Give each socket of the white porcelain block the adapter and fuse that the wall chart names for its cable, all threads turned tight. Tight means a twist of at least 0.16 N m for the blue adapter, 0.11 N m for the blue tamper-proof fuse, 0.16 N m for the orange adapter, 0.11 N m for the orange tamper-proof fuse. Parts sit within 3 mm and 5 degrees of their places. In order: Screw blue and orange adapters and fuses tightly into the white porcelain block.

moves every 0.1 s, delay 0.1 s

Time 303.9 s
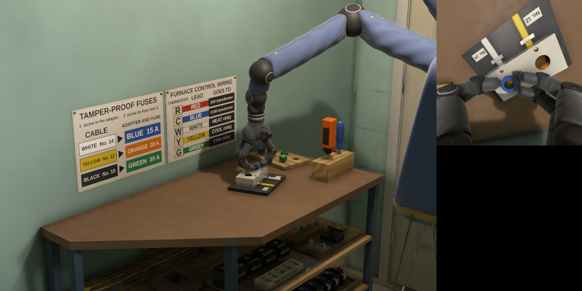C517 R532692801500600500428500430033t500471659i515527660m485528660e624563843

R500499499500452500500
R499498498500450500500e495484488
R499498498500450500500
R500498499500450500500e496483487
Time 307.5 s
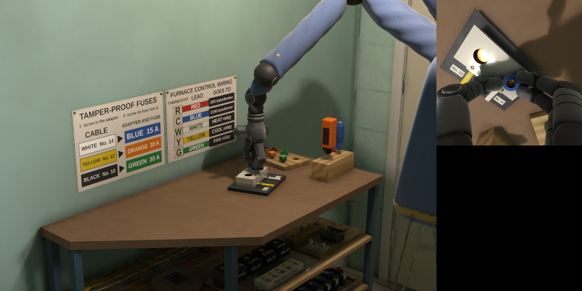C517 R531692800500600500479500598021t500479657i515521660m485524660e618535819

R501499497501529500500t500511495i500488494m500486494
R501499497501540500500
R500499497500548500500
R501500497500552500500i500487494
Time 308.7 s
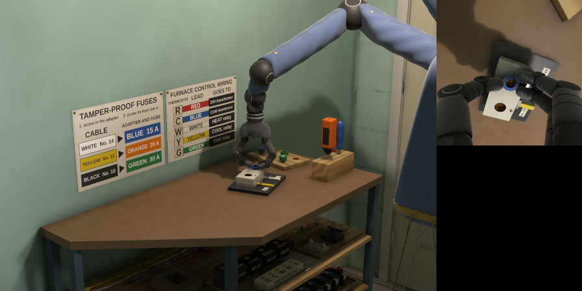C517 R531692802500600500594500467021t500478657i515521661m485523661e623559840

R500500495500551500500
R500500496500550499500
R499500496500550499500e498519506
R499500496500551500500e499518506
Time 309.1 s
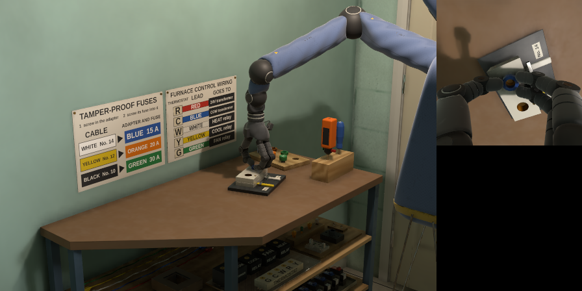C517 R532692802500600500547500412021t500478657i515520661m485523661e624567845

R499500496500550500500e499519506
R499500496500551500500
R499500497500551500500
R499500497500550500500e499520505
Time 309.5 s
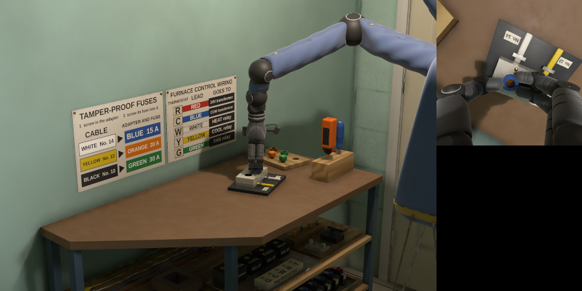C517 R532692802500600501474500403021t500478657i515520661m485523661e625575848

R499500497499550500500
R499500497499551500500e500518505
R499500498500550500500e499510502
R499500498500547500500e497490495
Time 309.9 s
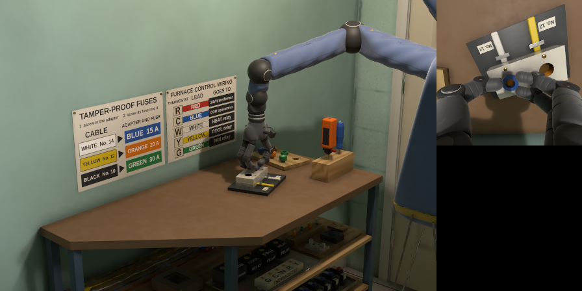C517 R532692801500600500412500453021t500478657i515520661m485523660e625580850

R499500498500542500500e497471489
R500500498500535500500e497469488
R500500499500529500500e499484494
R500500499500523500500
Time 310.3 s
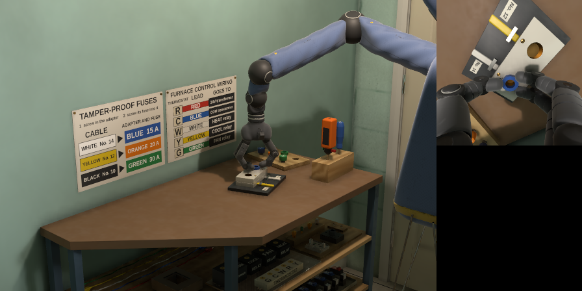C517 R532692801501600500400501500020t500478658i515519660m485523660e624569846

R500499500500518501500
R501499500500514501500
R501499500500511500500i500492494
hold
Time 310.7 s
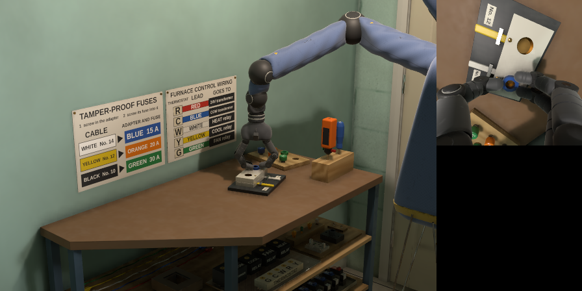C517 R532692800500600500401500517020t500479657i515518660m485524661e624571847

R501499501500503500500
hold
hold
R500499499500500500500i500492495m500485493
hold
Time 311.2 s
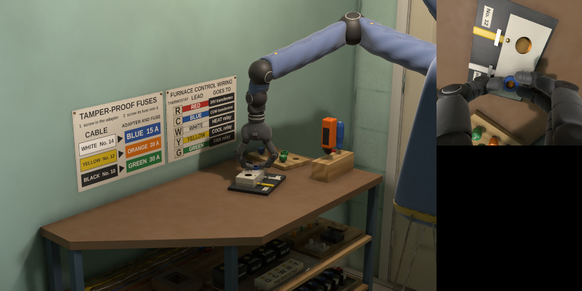C517 R532692800500600500402500518020t500479657i515518660m485524661e624572847

hold
hold
R500499498500500500500
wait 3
R500499499501499500500t500510495i500493495m500486493
R500499500t500505498i500497498m500494497
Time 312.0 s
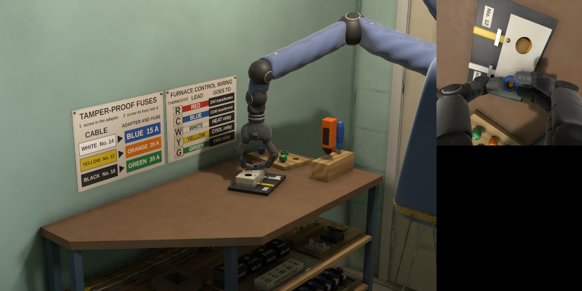C517 R532692800500600499401500517020t500479657i515518660m485524661e624571846

Rt500499500i500501500m500501500
R500497500t500498500i500502500m500502500
R500494500500502500500t500497500i500503500m500503500
R501489501t500496500i500505500m500505500
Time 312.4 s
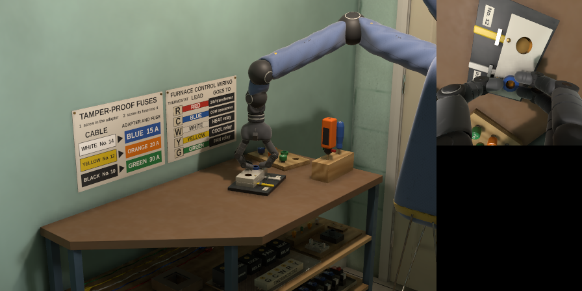C517 R532692801500600500402500517023t500477657i515520661m485525661e624571847

R503481507500501500500t500494501i500510500m500505500e508477498
R506474518m500502500e514468499
R511480534t500496501i500506500e522480509
R516493548e526497518
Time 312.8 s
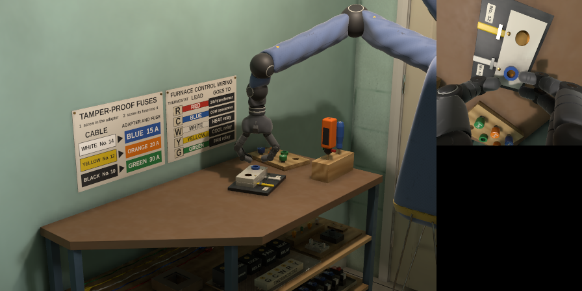C517 R534684806500600500402500518034t500472658i515528661m485529661e630561848

R518501557500501500500i500500499m500499499e529502521
R517501557e528503520
R517501556e526503518
R517500554e524502515
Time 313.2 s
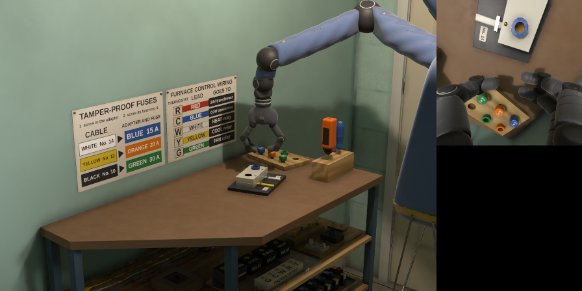C517 R541684831500600500402500519036t500470658i515529660m485528660e643562856

R517500555e523504514
R517501555e521505513
R517502554e519509513
R516502552e518513513
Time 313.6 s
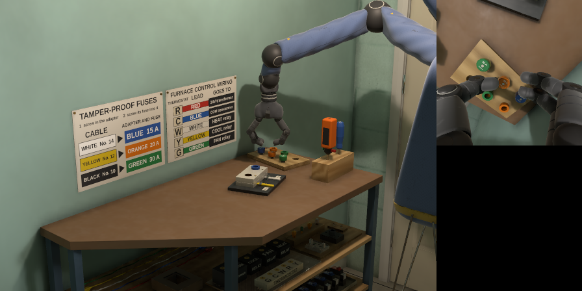C517 R549685855500600500402500519036t500470658i515529660m485528660e653563862

R515504545
R513505538
R509504527
R506503518
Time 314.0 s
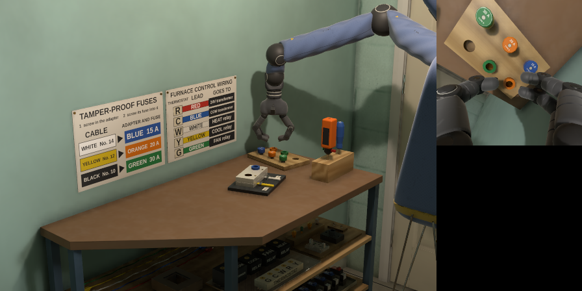C517 R555688874500600499402500519036t500470658i515529660m485528660e659567866

R503501508
hold
hold
R498507498
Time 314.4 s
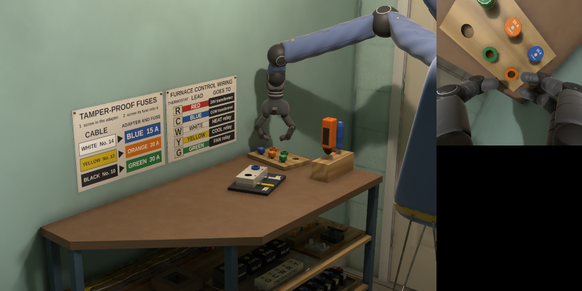C517 R556689877500600500402500519036t500470658i515529660m485528660e660567866

R496516498e492511500
R497521498e491513500
R499519498
R501515498
